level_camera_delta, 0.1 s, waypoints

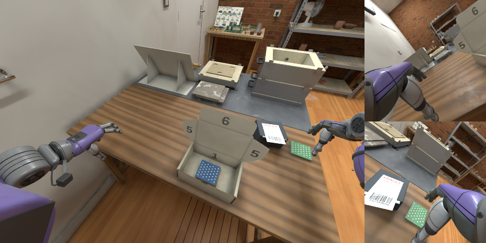R 516 445 334, 0 100 0, 49 0 87, 96, tips 15 -10 123, 24 103 125, 6 103 125, -10 40 66. L -260 415 303, 17 91 39, -36 42 -83, 89, tips 15 5 125, 24 -99 126, 7 -99 125, -10 -40 66. Base. Head 14 45. Camera 1308, 0 71 71, 100 0 0

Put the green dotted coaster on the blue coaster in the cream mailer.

R530534535t500500500i500500500m500501500r500500499 L500501500499500499499t500500500i500501500m500500500r500500499 B500500500 E496500
